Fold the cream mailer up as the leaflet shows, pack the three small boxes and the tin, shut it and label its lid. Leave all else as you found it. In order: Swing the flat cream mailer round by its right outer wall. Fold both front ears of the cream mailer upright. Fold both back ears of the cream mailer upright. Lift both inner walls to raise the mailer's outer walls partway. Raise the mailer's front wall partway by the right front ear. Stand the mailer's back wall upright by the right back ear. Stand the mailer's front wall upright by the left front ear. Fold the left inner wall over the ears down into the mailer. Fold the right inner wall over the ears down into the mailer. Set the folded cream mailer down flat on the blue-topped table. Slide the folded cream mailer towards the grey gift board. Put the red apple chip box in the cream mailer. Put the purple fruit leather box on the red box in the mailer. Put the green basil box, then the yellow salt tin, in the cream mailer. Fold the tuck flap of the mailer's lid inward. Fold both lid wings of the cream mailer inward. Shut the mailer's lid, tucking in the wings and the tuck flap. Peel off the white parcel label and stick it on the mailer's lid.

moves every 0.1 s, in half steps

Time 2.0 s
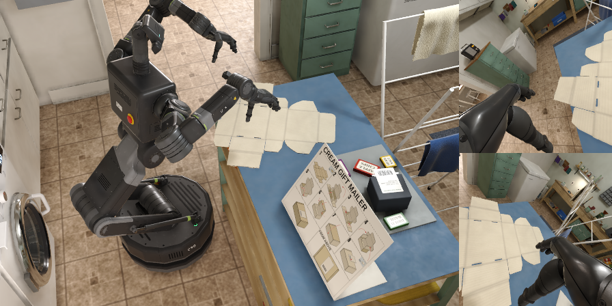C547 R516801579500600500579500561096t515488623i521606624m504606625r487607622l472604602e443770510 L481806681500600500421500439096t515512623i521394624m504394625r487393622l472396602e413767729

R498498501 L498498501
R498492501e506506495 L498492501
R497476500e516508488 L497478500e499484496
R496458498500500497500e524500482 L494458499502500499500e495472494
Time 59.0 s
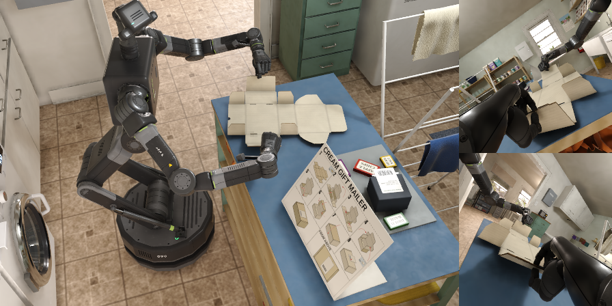C547 R522839573500581558518443580000t516535607i520550604m506546563r489543556l478542551e445820511 L520838678502582442478557579000t516462604i519448608m507455563r490458556l478458551e442829727

R496446544484502499500 L497446457517498499500
R496440564464502500500t505522485 L498440436536500500500
R496444576448500497500 L500444424551500501500i505518485r500499500
R496454584440500498500 L501454416558500503500
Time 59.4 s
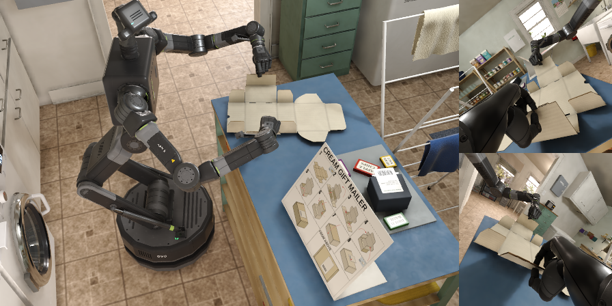C547 R521829583500593538518463591000t517535607i520550604m506546563r489543556l478542551e452812512 L519828667502593463478537590000t516462603i519447609m507454563r490458556l478458550e448822726

R495464585443502498500 L501464416557498502500t505485493i505519483
R495476579452502497500 L502476420548498501500
R494484578462502496500t505523484i501493496e557452557 L500486422537498499500
R495494572479502499500 L501496429520498500500
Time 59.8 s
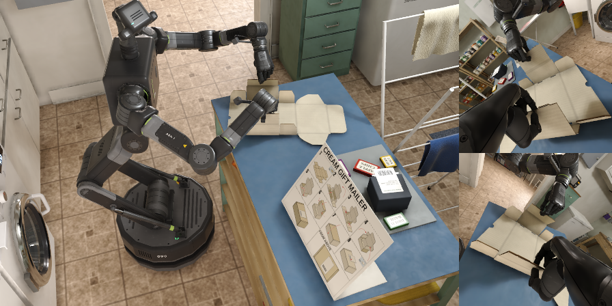C547 R521824598502600503518497598000t517535607i520550604m506547563r489543556l478542551e465800522 L520824652501600497478503597000t516462604i519447609m507454563r490457556l478458550e461811717

R496500564 L500502437e524492466
R498502540 L499504463499500498500
R497498510 L498502491t506485494
R499494466 L497496535
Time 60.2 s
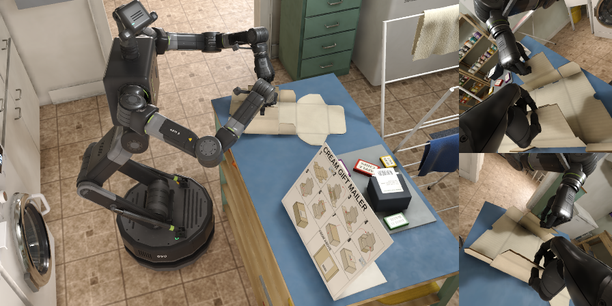C547 R521824606502600499518500598000t517536607i521550604m506547564r489543556l478542551e469799528 L520824644501600501478500598000t516462603i519447609m507454563r490457556l478458550e465810712

R499492430508500501500 L495494572492498499500
R500500412532500503500 L495504592469498499500
R500512412555500503500t504517489i501493497m500499499 L495516595444500500500t504489497i503515488
R503524415564502504500t501506496i500497499m500500499 L494526590434500500500t501496499i501506496
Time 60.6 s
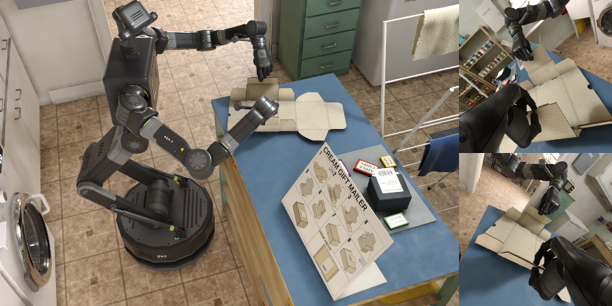C547 R521825591501598519517481597000t517536607i520551604m506546564r489543556l478542551e459805516 L520824659502598482478518596000t516462603i519446609m507454563r490457556l478458550e456815723

R503530419562502502500t500499500i500499500m500501500 L495534582435498497500t500501500i500501500
R503532435555500503500t501499500i501501500 L497538568443498498500t500502500i500499500
R501528446544500501500t501498499i500502500m500500501 L498532557456500499500t500502501i500498500
R502502453526500501500t501498499i501503500e481514492 L498502550473500498500t500503502i500497500
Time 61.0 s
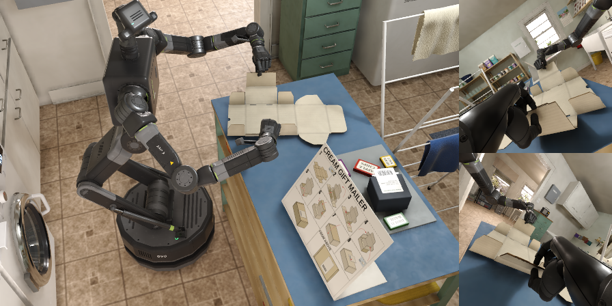C547 R521830578500583555518445582001t517533608i520552604m506547564r489543556l478542551e447817511 L519830672502584445478554581000t516464603i519446609m507454563r490457556l478458550e444826727

R494472462506500498500t501496499i500507501m500499501r500499501l500499501e488484481 L498470540492500499500t500503501i499496500m500501502r500501501l500501501
R462456494482502486500t500491499i499513502m500497505r500499502l500500503 L495450504512502496500t501509503i499490499m500501505r500500503l501503503
R425462530462502474500t500490499i498514502m500499506r500498506l500499503 L496450458528504494500t500513501i498486498m500501506r500501504l500501504
R399482560450502465500t499494500i497510502m500500506r500499504l501498506 L492462420538508494500t499518504i498483499m500500506r500500505l501502504
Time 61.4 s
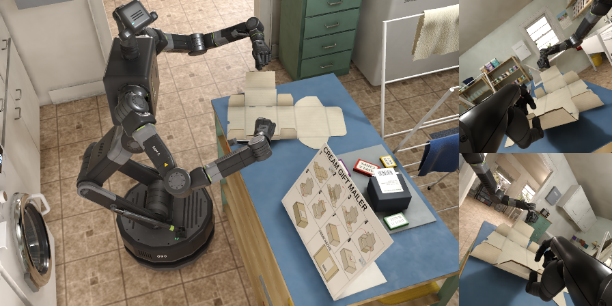C547 R515824576509588547514452586015t517525606i520564606m506545568r490541558l478541553e441812503 L519823673503586449480550584012t516473606i518436608m507456567r490458559l478460553e446822729

R392500576447500460500i498505501m500499505r501498504 L493476399542508493500t498515509i497483504m499500506r500502506l501501505
R393524584447500460500t500501500r501498503l500500503 L492494385542508493500t499515515i498483513m499501505r500500504l501501504
R401540584451500462500m500498503r500499503l501500502 L492508378544508491500t502518515i499486516r500500502l500500503
R423552564462500471500r500500502 L491522383541508491500t503515509i500491511m500500502r500500502
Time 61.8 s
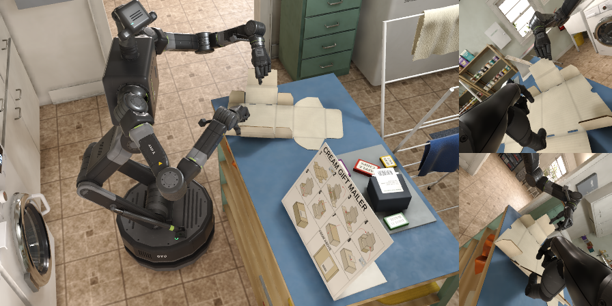C547 R495829591534593512506485599018t517523606i518569607m506544573r490539563l478540558e439807499 L518822651506597478488523597043t515493621i515413620m506457573r490458564l479461558e457816720

R449558545474500480500t500501500i499501500m500500501r500500502 L493534392537508492500t502508504i501496505l500500502
R473544524487500490500r500500502l500500501 L494556416528506494500t499500501i500496502
R489516509r500501501 L493576445519502495500t500498500r500501501
Rr500501501 L495584471510502497500t499499500i500498500
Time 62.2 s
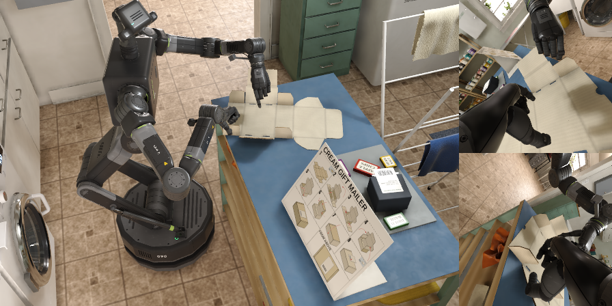C547 R488838596542591501506496600017t517524606i517570607m506544574r490539565l479539559e441811502 L517833634510600499492502600053t516500625i515407626m506456574r490459566l479461560e463816709

L496578488e485528497
L497552500
L497520502
hold
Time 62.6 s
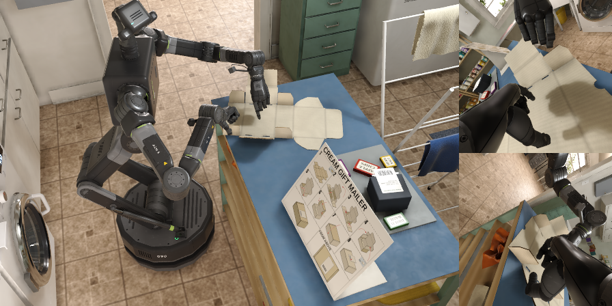C547 R488837597542591501505496600017t517524606i517570607m506544574r490540566l479539559e441811502 L517845632510599500493500600054t515500625i515406625m506456574r490460566l479461560e461820708

hold
R478514530499514498500 L494516515500514500500
R459528554499526498500t500503500i500498500 L491532527500526500500
R465532550502522499500t500503499 L494540525500520500500
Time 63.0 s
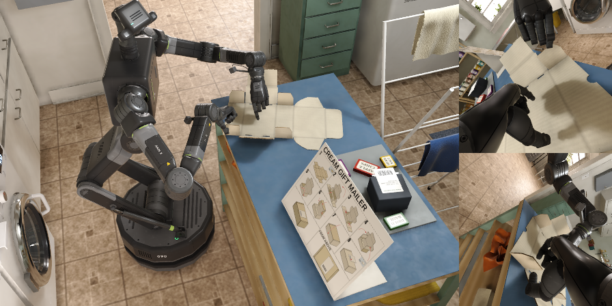C547 R486840600542591498511497599017t517524606i517570607m506544574r490540566l479539559e443816507 L516847634510599500499500600054t515500625i515406625m506456574r490460566l479461560e460821709

R486528521t501507498i501494498m500500497r500500498l500500498 L497534512
R497524502t500503500i500496500m499500500r499500500l500499500 L498532501500502500500
R499516498500500500500i500496501m500500501r500500501 L497530500
Rt500501501 Lt500498500
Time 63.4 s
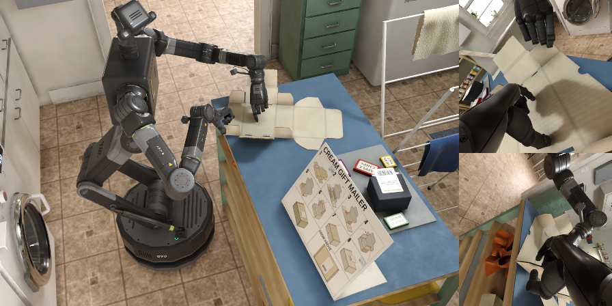C547 R483846604542590496519496598010t517530606i518565607m506543573r490540565l478539559e442820509 L516852636511599499506501600056t515503624i515408625m506456574r490460566l479461560e459823709

R501504502t501503498i501495498m501500500r500500499l501501500 L498532504t500496500
Rt501511495i502488494m500500497r500500497l501501498
Rt500500501i500498500m499500500r499500500l500501500 Lt501495501
Rt500501502i500498502m500500501r500500501l500500501 Lt501495501i502499500
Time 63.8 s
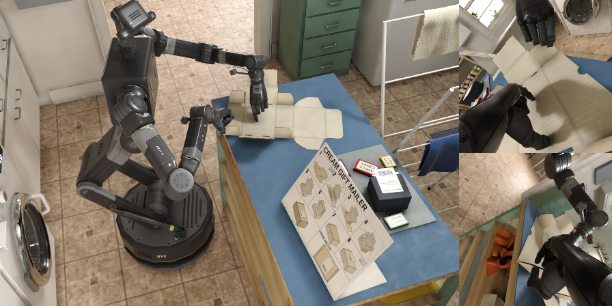C547 R482846604542591496518496598000t518535604i519557604m507543572r490540564l479539558e442820509 L516852636512599499506501600056t514502624i514407625m506456574r490460566l479461560e459823709

Rt500495503i500499504m500500502 Lt501494501
hold
Ri501495500 Lt501493501
Ri501495500 L500530503
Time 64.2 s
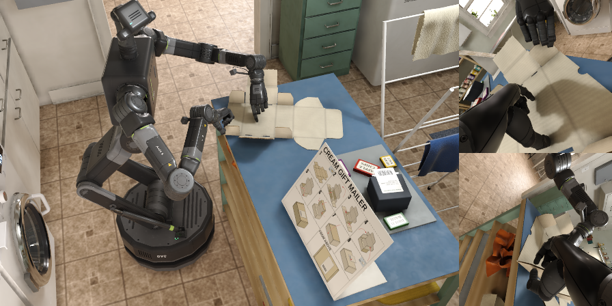C547 R482846604542590496518496598004t518531607i519555608m506543574r490540566l479539560e442820509 L516852636512599499506501600056t514502624i514407625m506456574r490460566l479461560e459823709

Rt500508497i501494496m500500499r500500499l500500499 Lt501492501
Rt500503500i500498500m500500501r500500501l500499500 Li502499501
Rt500505500m500500501l501500500
Rt500502499i500497499m499500500r500501500 Lt502491502i503499501
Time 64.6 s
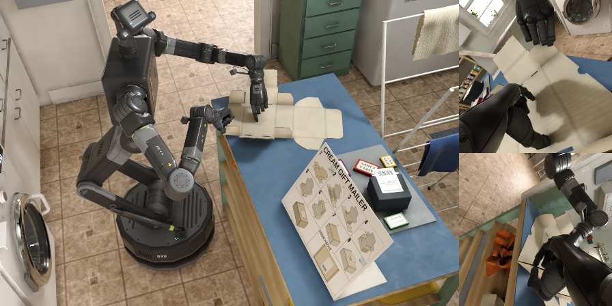C547 R482846604542590496518496598000t518534606i520552608m506543574r490540566l479539560e442820509 L516852636512599499506501600055t515502624i515407626m506456574r490460566l479461560e459823709

Rt501510494i502490493m500500497r500500497l500501498
Rt502516489i504484487l500500497
R504498499t502517489i504483487m500500497r500500497 Lt501492501i501502501l500500499
R507492500500500503500t502518489i504482487m500500497r500500497l501500498 Lt500486501i500510501m500500498r500500498l500499498
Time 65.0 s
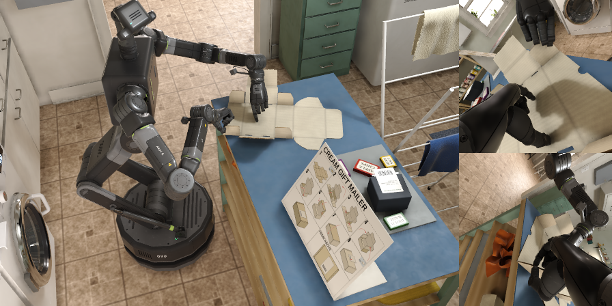C547 R483846604542591496518496598000t518536605i519551607m506543572r490540563l479539557e442820509 L516852636512599499505500600055t515501625i515406626m506456574r490460566l479461560e459823709

R514486499499500506500m500500497r500500497l501501498 Lt501477500i501520501m500500497r500500497l501500497
R522478499502500509500m500500497r500500497l501501498 L498532501t501467498i502530499m500500497l501499497
R533476497501502512500i504482486m500500497r500500497l500500498 Lt502465497i503531498m500500497r500500497
R545474496500502513500 Lt502469498i502527498m500500497r500500497l501500498
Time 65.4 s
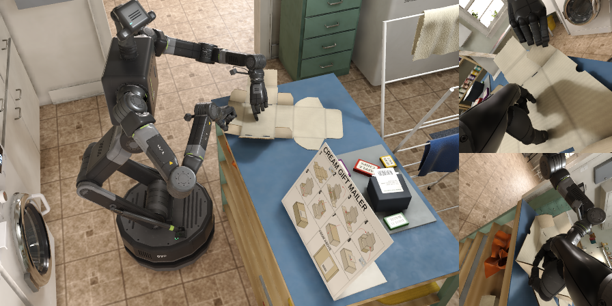C547 R486843604537593497518496598000t517536606i520550608m506544568r490540560l479540554e445818510 L516852635512599498506501600035t513487625i515418627m506456571r490460563l479460556e459823709

R552478495498502514500t503518489m500500497r500501497l500500498 Lt503487499i502514498m500500497l500500498
R558482496501502514500 Lt502505501i501503500m500500497r500500497l500500498
R558490496501500514500m500500497l500501498 Lt502512501i501497500m500500497l500500498
R555496496500500513500 Lt502516502i501493501m500500497r500500497l500499498
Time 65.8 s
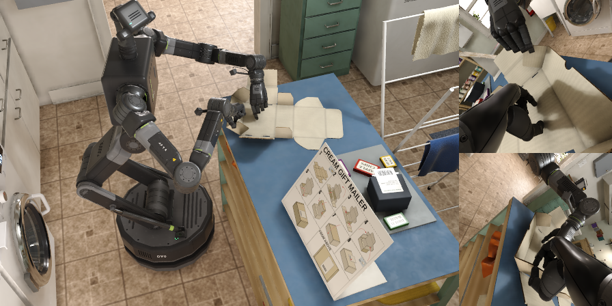C547 R494839604528596498518497598000t518536606i520550607m506544565r491541557l479540552e451815512 L516852635512599497506502600019t513474623i515424626m506456567r490460560l479460554e459823709

R550502497500502513500i504483486m500501498r499501499 Lt502518502i501490501m500500497r500499498l500499498
R550508497501502512500 Lt502520502i501488501
R549512498500500510500m500501499r499501499l500501499 Lt501520501i500487500m500500501r499498500l500500501
R544516499500500510500 Lt501520501i500487500m500500503r499499502l500500502
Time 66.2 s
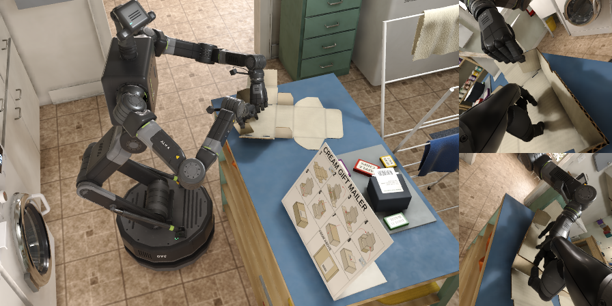C547 R503839603520598499519498598000t518536606i520550607m506545563r490542557l478541552e454814516 L516852635512599497506502600022t514477624i515423626m506456564r490459558l479459552e459823709

R537516499500500510500 Lt501520501i500486500m500500504r500500503l500501503
R532516498499502508500 Lt502519501m500500504r500501503l501501503
R527516499499502506500 Lm500500503r500501503
R521514501499500506500 Li501493499m500500503l501500502
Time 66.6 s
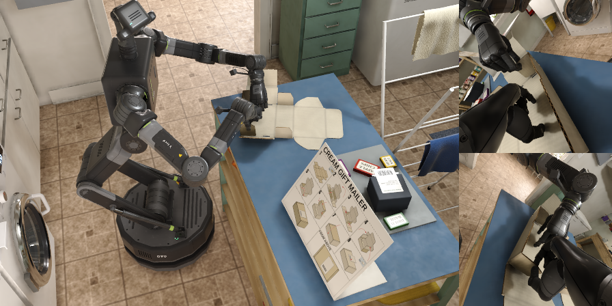C547 R508842602514599499519499598000t518536606i520550607m506545563r490542556l478542551e457814519 L516852635512599498506501600030t513480624i514414626m506456569r490459561l479460556e459823709

R514508502t501510495i502491494 Lt502518501r500500502l500500502
R507500502t499500500i500499500 Lm500500502r500500502
R502496503t500499500i500501500
R500492503500500497500t500498500i500502500
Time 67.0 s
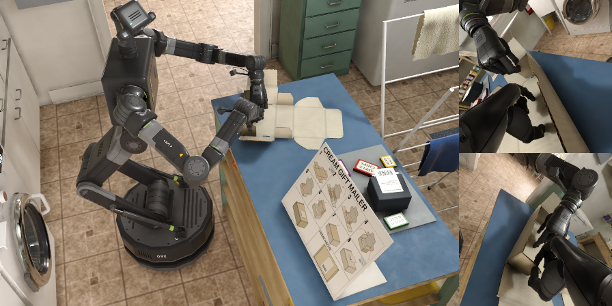C547 R509842602512599499519499598000t518535606i519550608m506545563r490542556l478542551e457814520 L515852634512599499506500600034t513481624i515409625m506456571r490459564l479460558e460823709

R495490504499500496500t500498499i500503500 Lm500500501r500500501
R490488503499500496500t500497500i500503500 Ll500500501
R507482502498500494500t500492500i499512500m500499504r500500503l500499503 Lt502517500
R546478497500500493500t499489501i498516500m500499506r500499504
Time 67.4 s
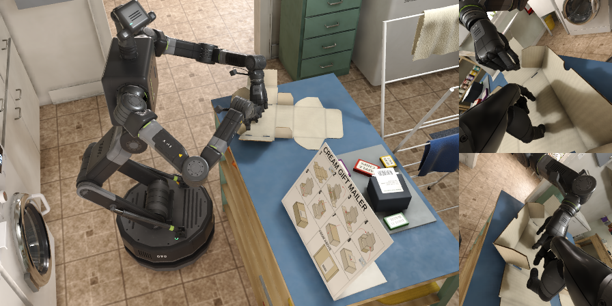C547 R508840602516599498519499598004t518531606i519555607m506545563r490542557l478541551e457813519 L515852634512599499506500600034t513481624i515409625m506456573r490459565l478461559e460823709

R585478495500500493500t499491500i498514500r501497505l501498506
R607482491500500493500t499496500m500500506r500499506
R614492491498500491500t499501500i499503500m500500506l500500503
R618500490499500488500t500502500r500501503l500500502
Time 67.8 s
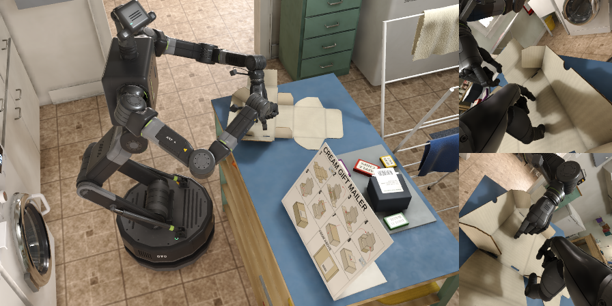C547 R528836600521598498519498598018t517523606i517569608m506544571r490540564l479540557e463810526 L516852635512599499506500600034t513481623i515408625m506456573r490459565l478460559e460823709

R614506491499500488500r500500502l500500502
R601506490498500491500m500500501r500500502l501499502
R574506494
R537502499499502496500
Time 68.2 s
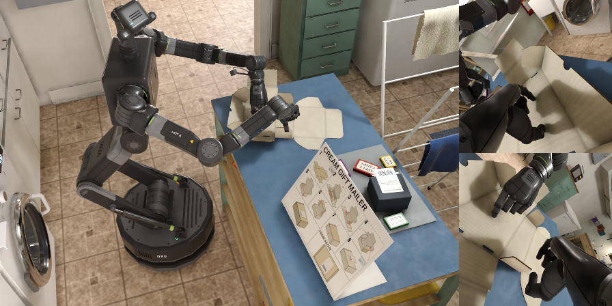C547 R547837597526597497518498598017t517525606i517569608m506544574r490540566l479539559e470807536 L516852635512599499506500600034t513481623i515408625m506456573r490459565l478460559e460823709

hold
R501500502
hold
hold
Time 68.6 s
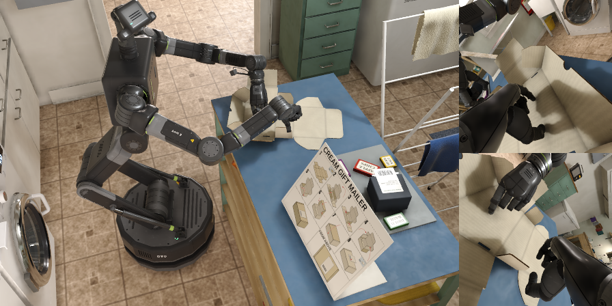C547 R549837597528596497519498598017t517525606i517569608m506544574r490540566l479539560e470807536 L516852634512599499506501600034t513482623i516408625m506456573r490459565l478460559e460823709

hold
R504500505
R505502506
R505502506
hold
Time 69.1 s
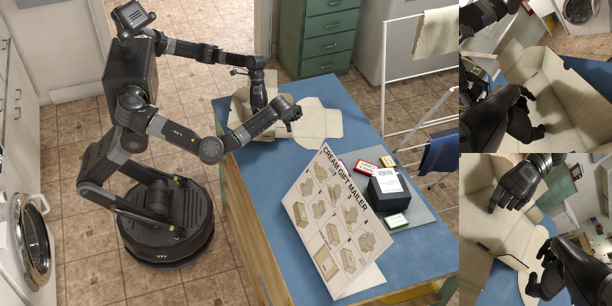C547 R549838598528596497519498598017t517525606i517569608m506544574r490540566l479539560e470807537 L516852634512599499506501600034t513482623i516408625m506456573r490459565l478460559e460823709

hold
R502502503
R503514500
R502528499500498500500t500502500i500497500
R502536499e495510494
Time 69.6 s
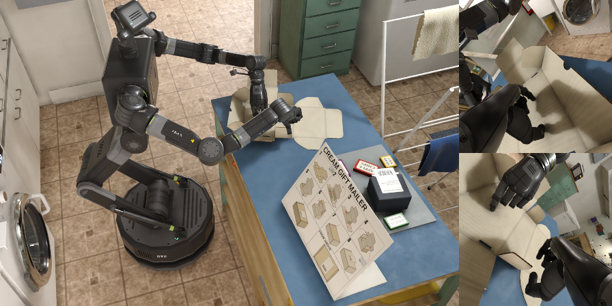C547 R550840597528596497519497598017t517525606i517569608m506544574r490540566l479539560e470808537 L516852634512599499506501600034t513482623i516408625m506456573r490459565l478460559e460823709

R503534500t500507499i501494498m500500498r500500498l500500498e495510496
R501526502t500504500i500496500m500500501r500499500l501500500
R501518504m500500501r500500501l500500501
Rt500499501i500500501r500500501l500500501
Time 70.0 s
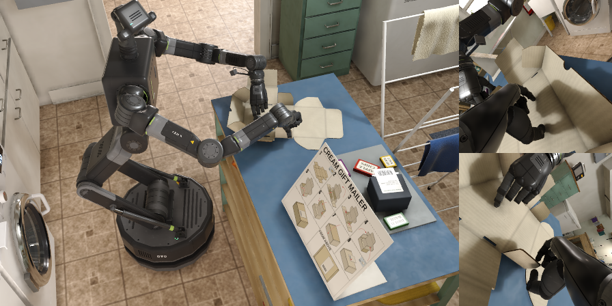C547 R550846597528596497518497598009t517530606i518564608m506543574r490540566l479539560e469810537 L516852634512599499506501600034t513482623i516408625m506456573r490459565l478460559e460823709

Rt501504498i501494497m500500498r500501498l500500499
R501500502t500499500i500499500m499500500r500500499l500500499
Rt500504501i500496501l501500500
Rt500503501i500497502m500500501r500500501l500500501
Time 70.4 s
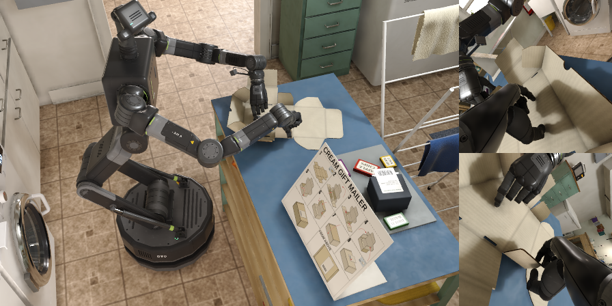C547 R550846597528596497518497598006t517532606i518561608m506543574r490540565l479539559e469810537 L516852634512599499506501600034t513482623i516408625m506456573r490459565l478460559e460823709

hold
Rt500503500i501495500
Rt500503500i501495500
Ri501495500
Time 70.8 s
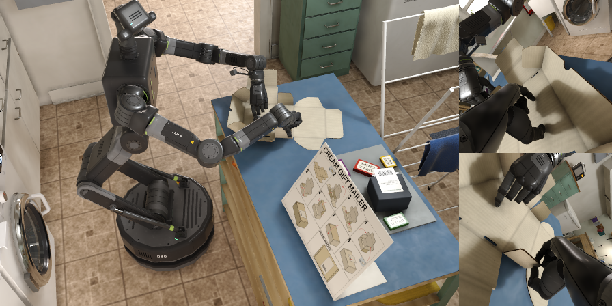C547 R550846597528596497518497598000t518535607i519556608m506543574r490540566l479539560e469810537 L516852634512599499506501600034t513482623i516408625m506456573r490459565l478460559e460823709

Rt500502500i500495500
Rt500503500
Rt500498499i500499499
Rt501506496i502493495m500500499r500500499l500500499
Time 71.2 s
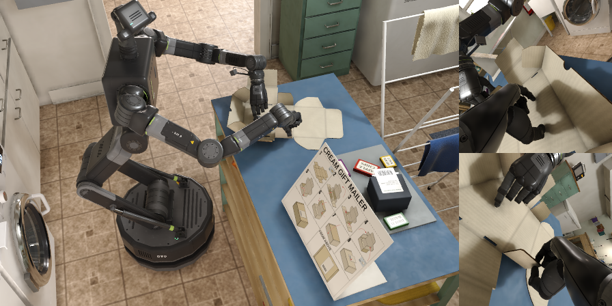C547 R550846597528596497518497598000t517536607i519553608m506543574r490540566l479539560e469810537 L516852634512599499506501600034t513482623i516408625m506456573r490459565l478460559e460823709

Rt502514491i503486490m500500497r500500497l501500497
Rt503519488i504483487
R500498503m500500497r500500497
R497494502499500498500t503518488i504482487m500500497r500500497l501501497
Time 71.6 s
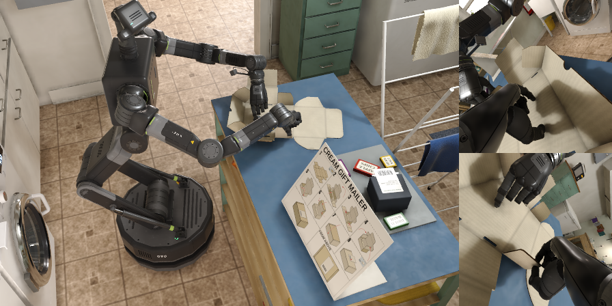C547 R549846597528596498518497598000t517538606i519552608m506543571r490540563l479539557e469810537 L516852635512599499506501600034t513481623i516408625m506456573r490459565l478460559e460823709

R490486503500502493500m500500497
R481480505499502488500m500500497r500500497
R471476505497500487500m500500497r500500497l500500498
R462476506497500482500
